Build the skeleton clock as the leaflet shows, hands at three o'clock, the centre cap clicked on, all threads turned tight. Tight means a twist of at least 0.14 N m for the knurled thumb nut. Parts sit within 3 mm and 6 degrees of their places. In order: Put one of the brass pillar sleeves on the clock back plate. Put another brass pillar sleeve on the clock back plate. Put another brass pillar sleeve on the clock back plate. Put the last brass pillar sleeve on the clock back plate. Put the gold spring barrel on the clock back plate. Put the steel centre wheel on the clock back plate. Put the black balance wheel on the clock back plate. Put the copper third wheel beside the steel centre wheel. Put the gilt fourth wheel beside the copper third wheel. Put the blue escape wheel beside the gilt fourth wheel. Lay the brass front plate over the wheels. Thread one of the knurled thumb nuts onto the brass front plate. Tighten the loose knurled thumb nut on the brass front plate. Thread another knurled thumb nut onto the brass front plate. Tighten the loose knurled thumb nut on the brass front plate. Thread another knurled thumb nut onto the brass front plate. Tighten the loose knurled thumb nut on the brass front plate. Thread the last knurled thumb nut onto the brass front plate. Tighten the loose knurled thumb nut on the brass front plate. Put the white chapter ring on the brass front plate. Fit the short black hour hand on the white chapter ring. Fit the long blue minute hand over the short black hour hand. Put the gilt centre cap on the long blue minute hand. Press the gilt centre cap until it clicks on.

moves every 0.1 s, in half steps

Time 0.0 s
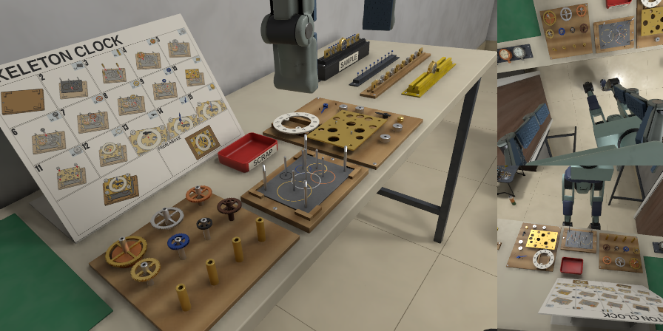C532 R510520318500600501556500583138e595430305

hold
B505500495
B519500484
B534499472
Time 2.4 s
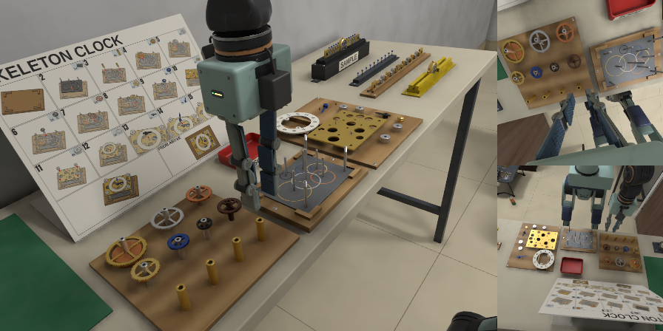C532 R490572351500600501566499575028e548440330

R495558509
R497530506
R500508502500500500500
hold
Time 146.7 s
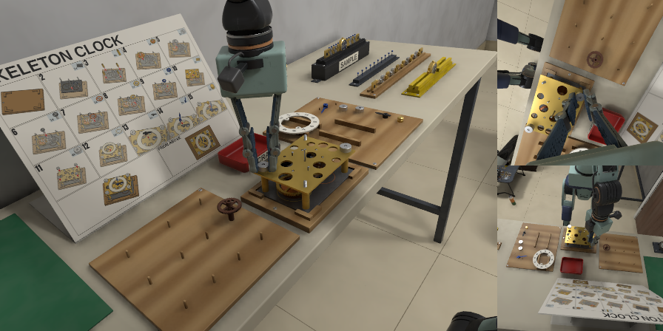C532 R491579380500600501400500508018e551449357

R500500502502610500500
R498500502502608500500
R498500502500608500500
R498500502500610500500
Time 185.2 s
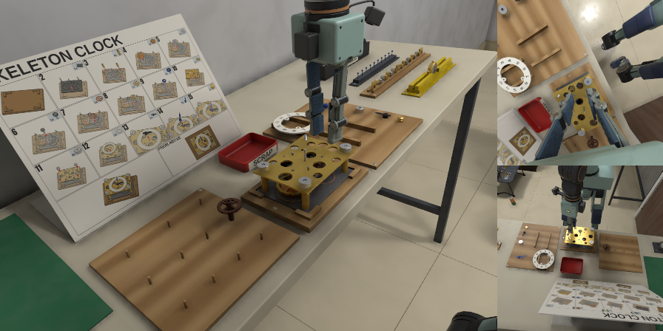C532 R519573391500600500558500418031e546442335

R553512597502402500500
R552514599502400500500
R551514597500402500500
R549516597500402500500
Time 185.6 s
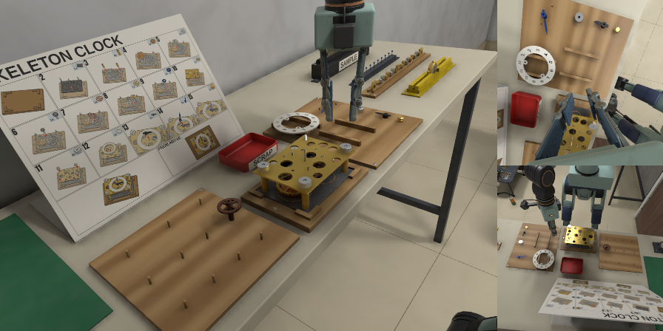C532 R532576415500600500599500489031e550447353

R549518595502402500500
R551518595502402500500
R551520597502402500500
R547524594500406500500e535544573
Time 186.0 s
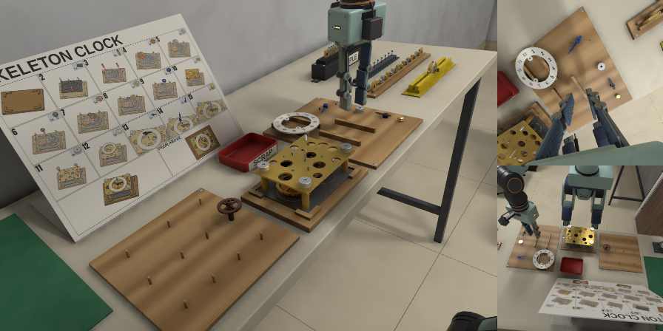C532 R543580437501600500581500559031e558454370

R544528588502410500500e536548569
R532530566502432502500e530540552
R523528543502454502500
R510516519502476500500
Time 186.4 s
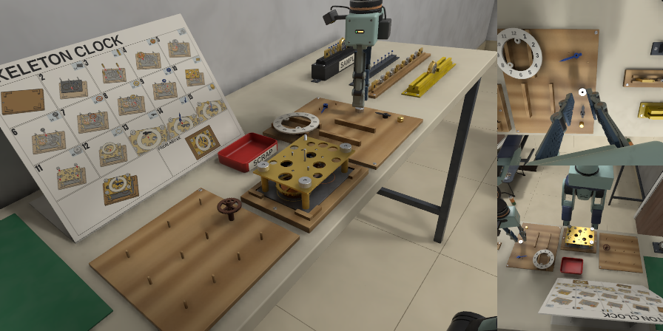C532 R550586452500600499540501592031e564464383

R503504504
hold
hold
R498518500
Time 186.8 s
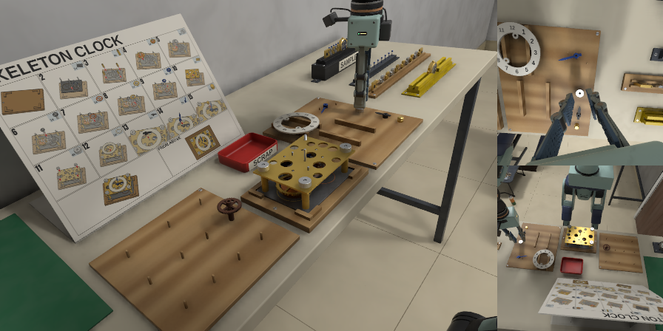C532 R551587453500600500537500593031e564464383

R498532500500500500483
R498526502
hold
hold
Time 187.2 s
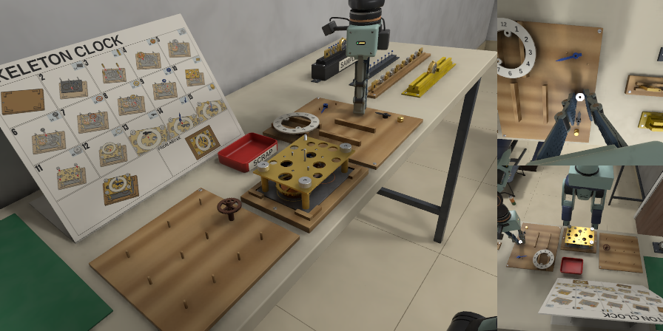C532 R551591453500600500537500593020e564467385

hold
hold
R500496500500500500493
R500484500500500500504
R497470496500494500500
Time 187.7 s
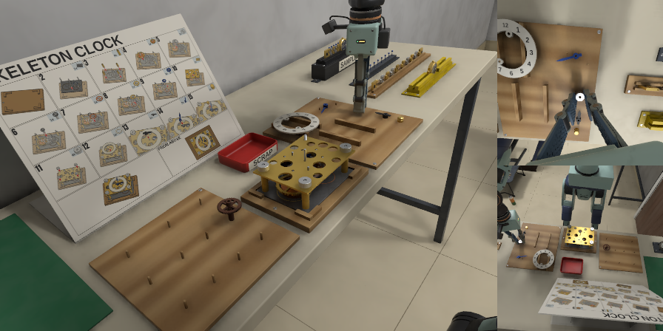C532 R551591453500600500537500593019e564466384

R481462475500460500500
R465460455500424498500
R456464444500402498500
R455472440498396500500
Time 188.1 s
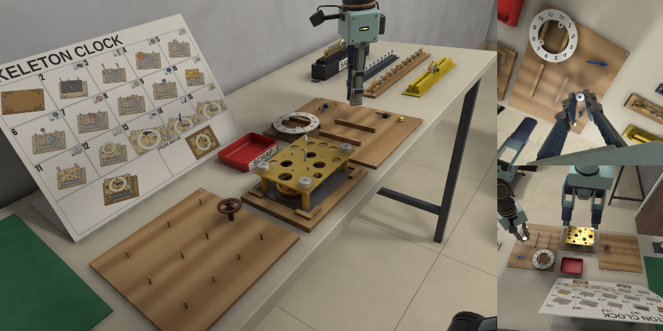C532 R544581444501600501488499599019e566458378

R453478440498394500500
R453480440498394500500
R453484440498394500500
R453484440498394500500
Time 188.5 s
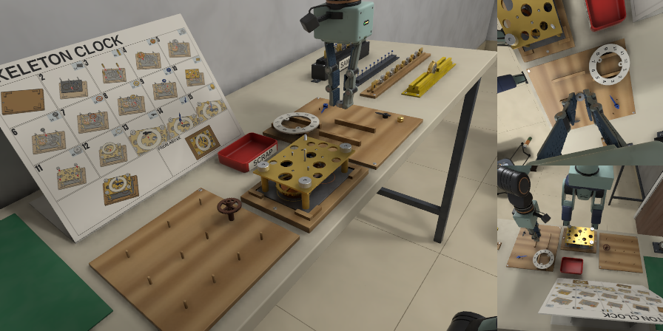C532 R535577433501600501426500568019e569452372

R453486440500392500500
R451486440498392500500
R453488440498394502500
R453490438498392502500
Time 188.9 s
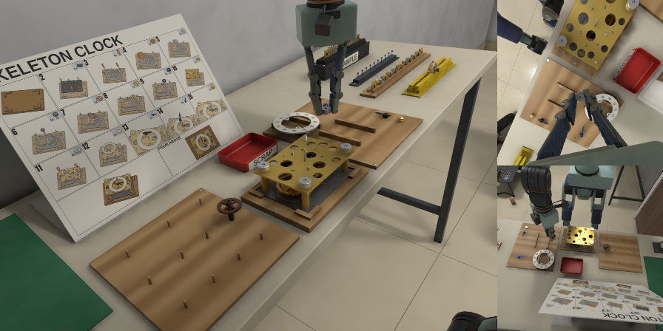C532 R524574420501600502400501493019e571449369

R453494440498392500500
R455498442498396500500e509504507
R463508453498418500500e519514523
R474514465500440502500e519520528
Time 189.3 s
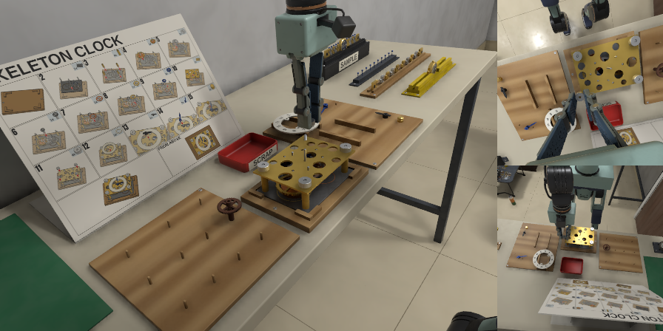C532 R514574405501600501440502420019e573449370

R486510484500470502500e510512519
Re503504508
R500500500
hold
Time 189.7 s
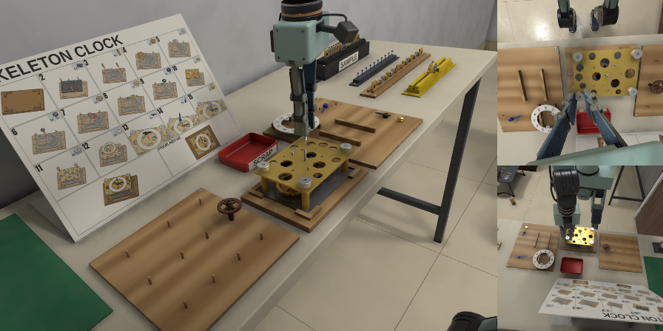C532 R512575403500600501451501413019e574451373

R500500500500500500500
R500504500
R500506502498500498500e503512512
R500508500e506514517
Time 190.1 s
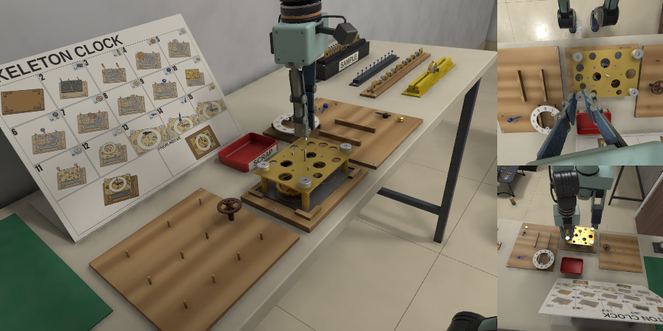C532 R512576404501600501452501413019e575452374

R500510500e506512515
R500510500e506510513
R500510500500504500500e508512513
R500508500500530502500e503504504
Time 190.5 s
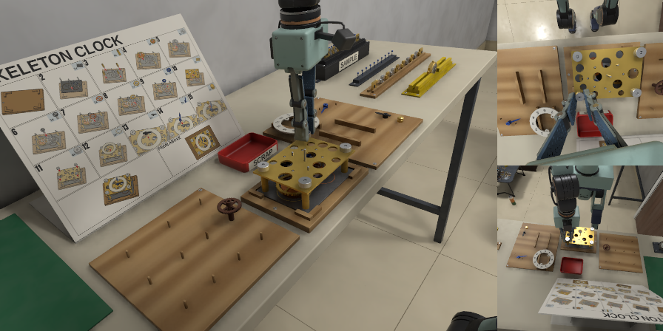C532 R512578404500600501448501415019e576455377

R500502500500562502500e493494491
R500500500500588500500
R500500500500606500500
R500500500500612500500
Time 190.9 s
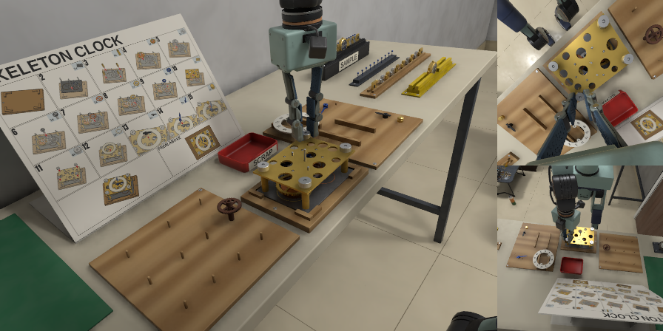C532 R512578404499600500405500469019e573452373

R500500500500612498500
R500500500500614498500
R500500500502612498500
R500500500500614498500
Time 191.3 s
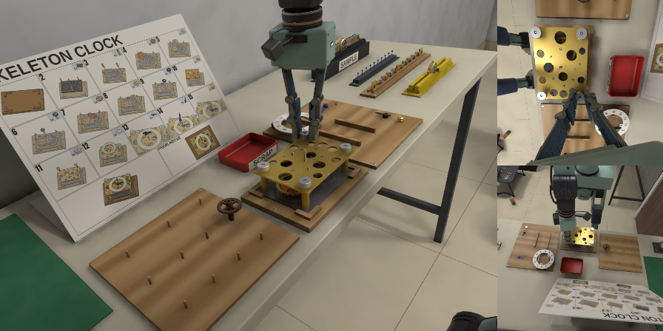C532 R512578404500600501409500542019e566449367

R500500500500614498500
R500500500500616498500
R500500500500614498500
R500500500500612500500
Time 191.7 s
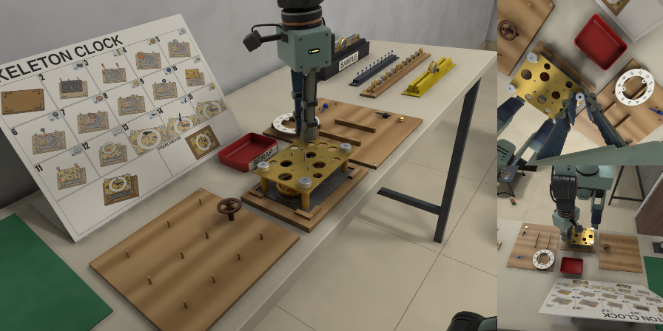C532 R512578403500600500484500599019e560448362

R500500500502612500500
R500500500502614498500
R500500500500612498500
R502500500500614500500
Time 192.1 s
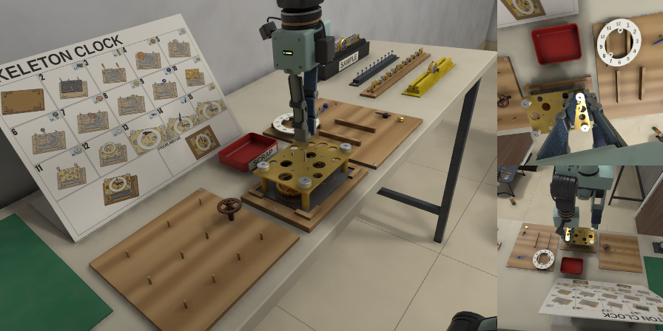C532 R512578403500600500565500576019e555447357

R502500500502614500500
R500500500502614500500
R500500500502614500500
R500500500500614500500
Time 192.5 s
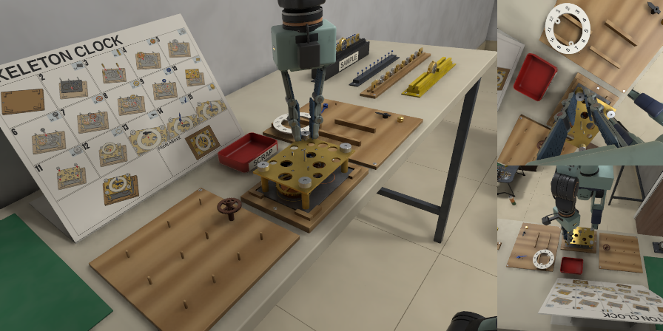C532 R512578403500600501600500499019e549447352

R500500500500612500500
R500500500500612498500
R500500500500614498500
R500500500502616500500
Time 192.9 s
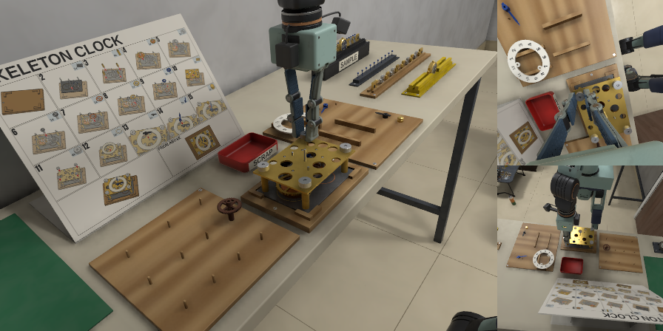C532 R512579403500600500572500431019e544448348

R500500500502614500500
R500500500500614500500
R500500500500614500500
R500500500500614498500
